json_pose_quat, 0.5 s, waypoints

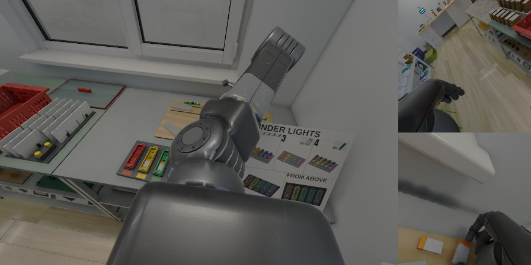R -128 -834 39, 0 0 -100, -40 -92 0, 21, tips 17 21 107, 17 71 108, 6 44 65, -10 40 58, -21 40 53. L 515 138 525, 0 0 -100, -100 0 0, 96, tips 15 12 123, 21 -106 124, 4 -106 125, -13 -107 122, -28 -104 102. Base. Head -81 47. Camera 21 -83 601, 7 -67 -74, -99 -15 4
{"right": {"position": [-0.128, -0.834, 0.039], "rotation": [0.000, 0.979, -0.203, 0.000], "gripper": 0.021, "thumb": [0.017, 0.021, 0.107], "index": [0.017, 0.071, 0.108], "middle": [0.006, 0.044, 0.065], "ring": [-0.010, 0.040, 0.058], "little": [-0.021, 0.040, 0.053]}, "left": {"position": [0.515, 0.138, 0.525], "rotation": [0.001, -0.707, 0.707, 0.001], "gripper": 0.096, "thumb": [0.015, 0.012, 0.123], "index": [0.021, -0.106, 0.124], "middle": [0.004, -0.106, 0.125], "ring": [-0.013, -0.107, 0.122], "little": [-0.028, -0.104, 0.102]}, "base": [0.000, 0.000, 0.000], "head": [-1.420, 0.819]}

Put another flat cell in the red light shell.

{"right": {"position": [-0.007, -0.779, 0.068], "rotation": [0.001, 0.985, -0.170, -0.001], "gripper": 0.006, "thumb": [0.017, 0.026, 0.106], "index": [0.018, 0.065, 0.107], "middle": [0.006, 0.045, 0.063], "ring": [-0.011, 0.042, 0.056], "little": [-0.021, 0.041, 0.051]}, "left": {"position": [0.516, 0.139, 0.524], "rotation": [0.000, -0.707, 0.707, 0.001]}}
